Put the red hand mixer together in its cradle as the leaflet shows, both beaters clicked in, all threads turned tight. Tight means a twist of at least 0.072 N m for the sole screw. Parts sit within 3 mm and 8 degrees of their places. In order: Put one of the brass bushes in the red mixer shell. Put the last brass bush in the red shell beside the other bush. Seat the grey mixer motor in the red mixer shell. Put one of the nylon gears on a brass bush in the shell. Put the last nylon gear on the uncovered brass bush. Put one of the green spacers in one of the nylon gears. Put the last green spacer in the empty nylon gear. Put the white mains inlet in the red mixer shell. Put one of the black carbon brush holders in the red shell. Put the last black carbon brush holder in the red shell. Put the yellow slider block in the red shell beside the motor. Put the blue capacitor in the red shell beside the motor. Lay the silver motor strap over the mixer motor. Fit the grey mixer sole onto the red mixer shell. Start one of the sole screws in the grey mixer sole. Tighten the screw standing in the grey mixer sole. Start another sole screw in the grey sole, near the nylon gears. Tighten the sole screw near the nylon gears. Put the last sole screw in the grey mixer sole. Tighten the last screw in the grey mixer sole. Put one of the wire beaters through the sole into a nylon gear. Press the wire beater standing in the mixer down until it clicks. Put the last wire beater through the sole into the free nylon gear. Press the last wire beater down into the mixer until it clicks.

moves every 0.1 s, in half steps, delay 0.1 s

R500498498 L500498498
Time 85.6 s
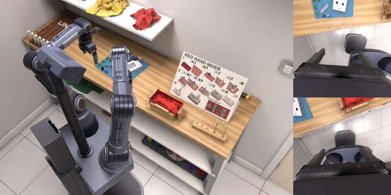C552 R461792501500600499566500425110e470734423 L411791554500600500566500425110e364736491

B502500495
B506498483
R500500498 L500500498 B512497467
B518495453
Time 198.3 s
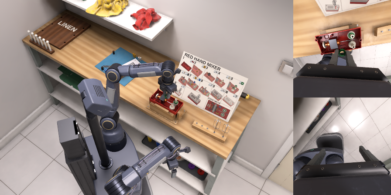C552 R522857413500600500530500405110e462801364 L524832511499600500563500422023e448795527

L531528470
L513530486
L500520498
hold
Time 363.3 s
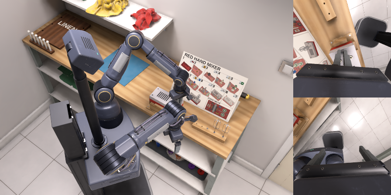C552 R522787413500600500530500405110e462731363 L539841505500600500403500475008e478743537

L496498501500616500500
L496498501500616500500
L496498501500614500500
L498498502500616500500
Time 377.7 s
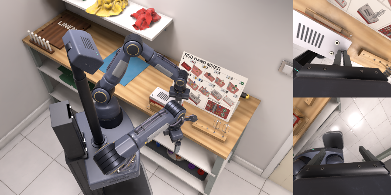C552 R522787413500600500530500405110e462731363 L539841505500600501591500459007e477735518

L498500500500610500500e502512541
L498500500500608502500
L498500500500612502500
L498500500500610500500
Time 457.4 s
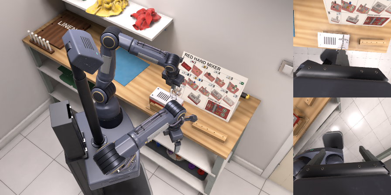C552 R522787413500600500530500405110e462731363 L530804505506599509581500441000e453724518

L496500497481500512500
L498500500488500508500
hold
hold
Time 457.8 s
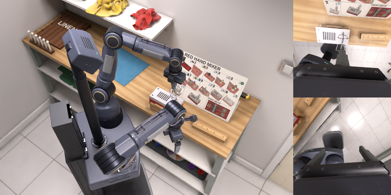C552 R522787413500600500530500405110e462731363 L530804505500600499581500441000e456725520

L496498499
hold
hold
L498502502
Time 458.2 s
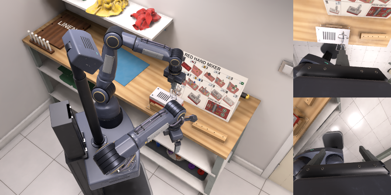C552 R522787413500600500530500405110e462731364 L530804505500600500581500441000e455725520

L498506502
L498508502
L498510500
L496510499
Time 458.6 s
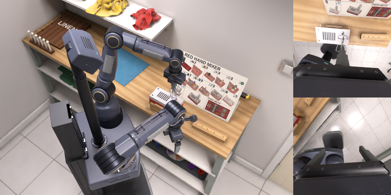C552 R522787413500600500530500405110e462731364 L530805505500600500581499441000e456725520

L496510499
L496512501
L498514502
L498516502
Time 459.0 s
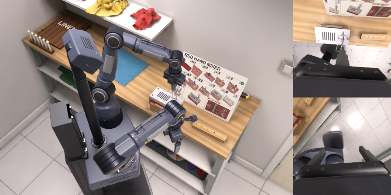C552 R522787413500600500530500405110e462731364 L530807505501600500581499441000e456725520

L496518501
L496522501
L498522502
L498520502
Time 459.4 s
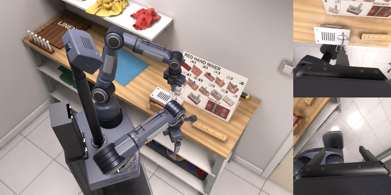C552 R522787413500600500530500405110e462731364 L530808505501600500581499441000e457725519

hold
hold
L495504503
L495490503
L498476502
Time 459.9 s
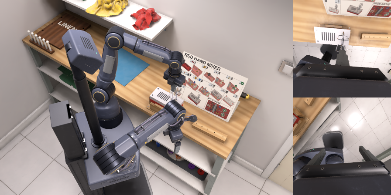C552 R522788413500600500530500405110e462731364 L530808505500600500581500441000e456725520

L496462499500500500517
L490442498
L482424498500500500538
L460416498
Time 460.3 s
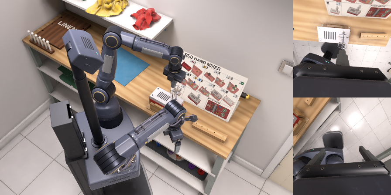C552 R522787413500600500530500405110e462731364 L529798505500600500581500441000e454725520

L439418498500500500540
L421434498500500500534
L409456496500500500530
L413474497
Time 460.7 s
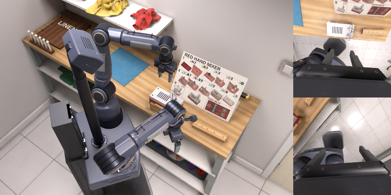C552 R522787413500600500530500405110e462731364 L513782504501600500581499441065e436723524

L425486497502500502505
L447496497
L467500500
L482500500
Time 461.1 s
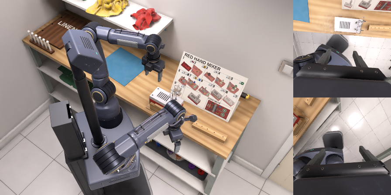C552 R522787413500600500530500405110e462731364 L500780504500600500581500441070e426724528

hold
hold
hold
hold
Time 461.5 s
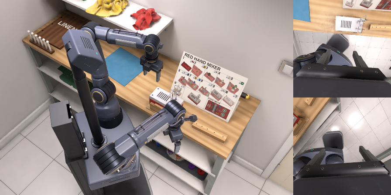C552 R522787413500600500530500405110e462731364 L500780504500600500581501441070e426724528

hold
hold
hold
hold
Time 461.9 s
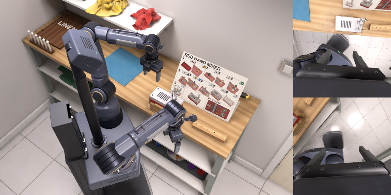C552 R522787413500600500530500405110e462731364 L500780504499600500581501441070e426724528

hold
hold
hold
hold
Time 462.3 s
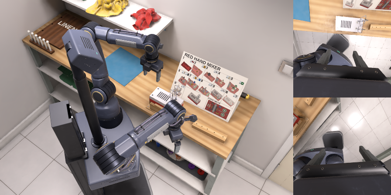C552 R522787413500600500530500405110e462731364 L500780504499600500581501441070e426724528

done
